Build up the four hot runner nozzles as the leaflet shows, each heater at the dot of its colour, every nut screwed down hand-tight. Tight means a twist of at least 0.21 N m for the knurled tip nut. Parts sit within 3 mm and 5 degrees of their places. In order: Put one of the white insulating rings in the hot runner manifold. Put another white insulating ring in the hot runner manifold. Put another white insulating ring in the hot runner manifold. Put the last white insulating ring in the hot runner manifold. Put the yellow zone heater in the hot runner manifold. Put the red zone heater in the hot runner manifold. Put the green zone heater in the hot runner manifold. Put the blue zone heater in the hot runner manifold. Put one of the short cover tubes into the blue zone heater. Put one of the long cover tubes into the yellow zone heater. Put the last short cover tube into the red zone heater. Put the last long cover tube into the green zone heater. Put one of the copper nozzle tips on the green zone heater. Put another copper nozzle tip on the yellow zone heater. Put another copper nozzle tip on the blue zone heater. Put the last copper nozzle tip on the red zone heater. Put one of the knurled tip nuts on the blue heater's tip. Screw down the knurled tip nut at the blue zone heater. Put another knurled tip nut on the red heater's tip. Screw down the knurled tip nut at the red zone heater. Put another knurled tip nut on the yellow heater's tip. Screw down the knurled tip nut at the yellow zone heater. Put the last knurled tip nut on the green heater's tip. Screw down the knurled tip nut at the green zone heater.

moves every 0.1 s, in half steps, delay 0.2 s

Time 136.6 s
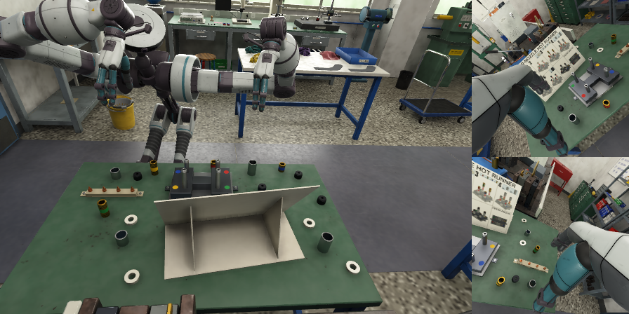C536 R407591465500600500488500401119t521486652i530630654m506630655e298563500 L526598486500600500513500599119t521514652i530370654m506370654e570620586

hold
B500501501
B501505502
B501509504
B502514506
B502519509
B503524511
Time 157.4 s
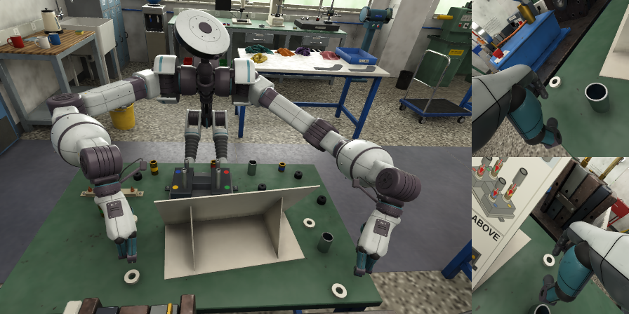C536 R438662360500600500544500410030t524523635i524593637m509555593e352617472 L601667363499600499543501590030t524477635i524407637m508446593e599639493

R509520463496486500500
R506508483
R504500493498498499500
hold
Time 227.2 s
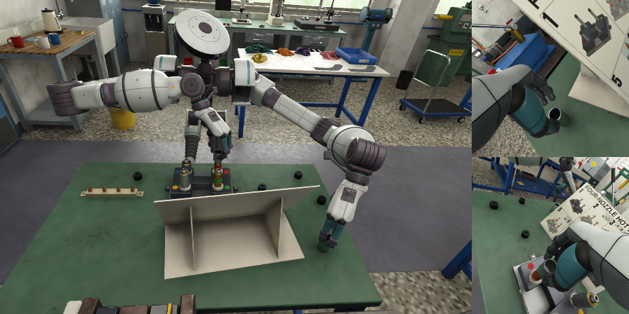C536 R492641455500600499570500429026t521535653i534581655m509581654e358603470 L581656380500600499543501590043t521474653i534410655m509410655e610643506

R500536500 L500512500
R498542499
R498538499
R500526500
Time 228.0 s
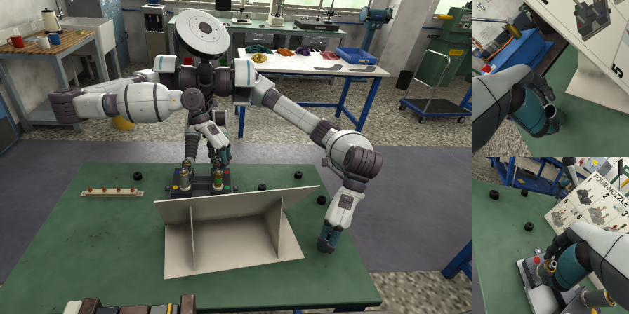C536 R492653455500600499570500429026t521535653i535581655m509581654e357610470 L581662380500600499543501590043t521474653i534410655m509410655e610646507

Rt503515496i498491497m500495498 Lt500496500i500502500m500502500
R500502500500502500500t501505499i499497499m500498499 Lt500492500i500506500m500506500
Rt500499500i500501500m500501500 L500500500500502500500t500489500i500509500m500509500
R502498501 Lt500499500i500510500m500510500
R502484501i500501500m500501500 Li500506500m500502500
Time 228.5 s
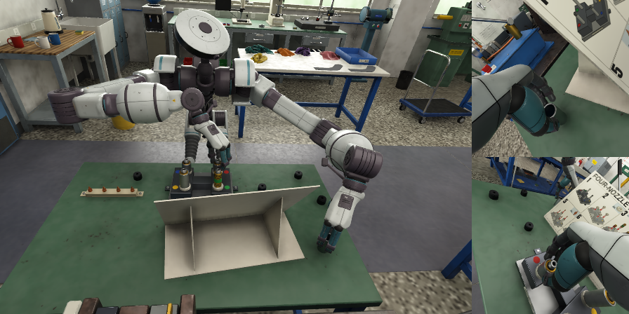C536 R492653455500600499570499428027t521533653i534581655m509581654e357610470 L581662380500600499543501590035t521469654i534414655m509413655e610646507

R500466500t500499500i500501500m500501500 L500500500500502500500t500495499i499501500m500502499
R494446499500502500500t500497500i500503500m500503500e497468505 L502500501t501484497i499502499m500503498
R486440496500508500500t500494500i500508500m500507500e492460509 L502496501t502479495i499505498m500506498
R461446488500518500500t501494500m500507500e471466520 L501482503500498500500t501485496i499505498m500506498
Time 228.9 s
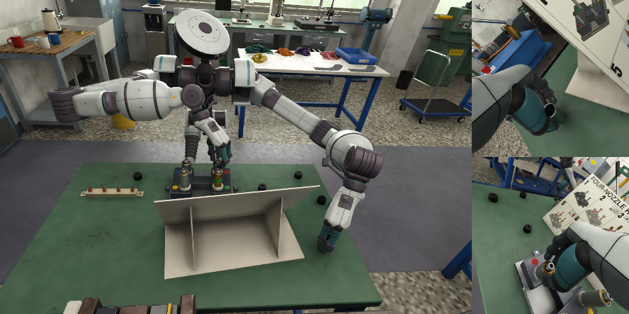C536 R492649455500600499570499428030t521532653i535583655m509583654e358608470 L581662380500600499545501589029t521468654i534419655m509418655e610646506

R434460478500528500500i499505500e458476530 L498464511500496500500i499507498m500508497
R409472472500534500500e437488541 L497444536t501486496i499508498m499509497
R398478470500538500500e434490546 L496436563e538480542
R397484469500538500500e435494549 L498444591t501483496i499508498m499509497e550486564
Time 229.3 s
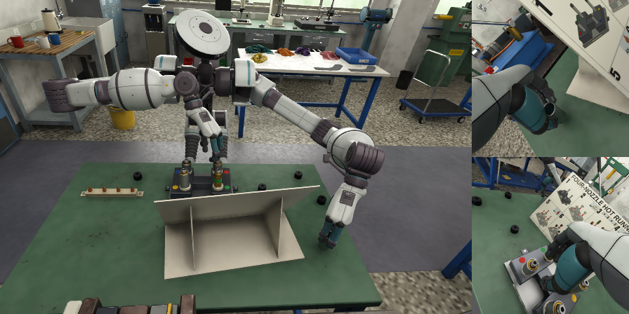C536 R483639452501600499559499419043t521526653i534590655m509590654e353602473 L581657381500600499543501590027t522465653i534419655m509417655e611644507

R400484469499538502500i500500499e439494549 L496454606t501482495i498509497m500510496e555488578
R400494469501538503500e445500548 L490466611t501481495e553492582
R400500469501538503500e448504546 L479470611e548490579
R410512471501534503500e457508539 L460468602e536490564
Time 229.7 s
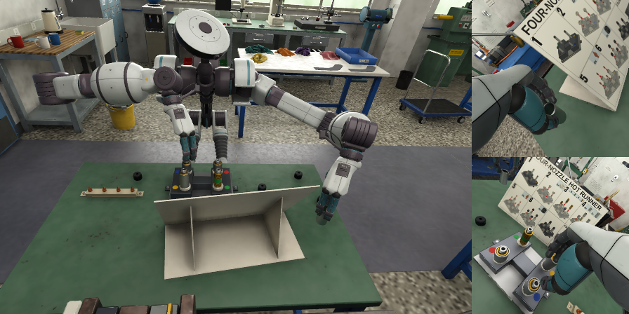C536 R462636446501600499535499406044t521526653i534590655m509590654e339601484 L580647400500600498543501590026t522465653i534420654m509417655e620641518

R428524477499530502500e467512531 L442468594e526486549
R456530484499522502500 L424468578
R479528492499514502500 L410468562
R495518497 L399468546
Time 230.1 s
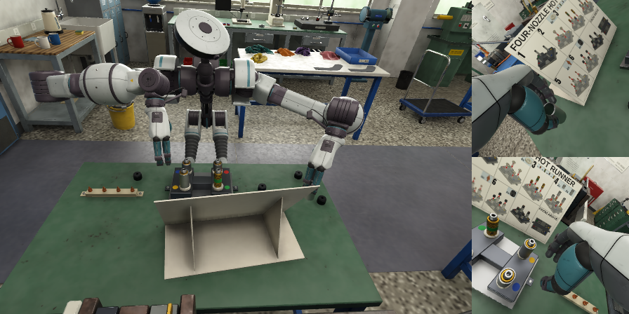C536 R445639441501600499513499401044t521526653i534590654m509590654e329603492 L571641420501600498543501590026t522465653i534420654m509417654e628639532

L391470532
R500502500 L387472520
L385472511e463494430
R500500500500502500500 L384472509e460490428
